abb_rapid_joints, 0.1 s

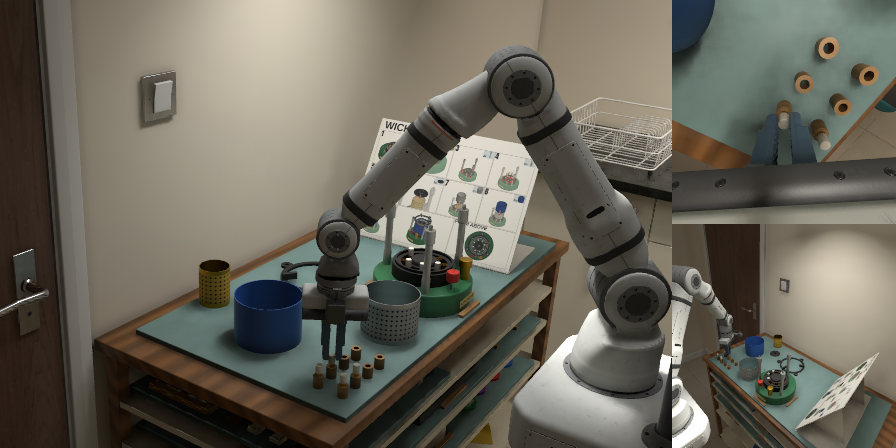R joints -31 29 113 0 38 86, 476 248 62, 0 0 -100, -81 -58 0, 11. Torso joints 508. Base. Camera -226 1359 815, 50 -79 -36, -83 -55 5
MoveAbsJ [-31.0,28.5,113.0,-0.4,38.4,85.6], vmax, fine, tool0;
g_MoveTo 10.6;
Set_torso [507.9];
Set_base [0.0,0.0,0.0];

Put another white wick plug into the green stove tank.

MoveAbsJ [-31.0,27.6,112.8,-0.4,39.5,85.6], vmax, fine, tool0;
g_MoveTo 7.6;
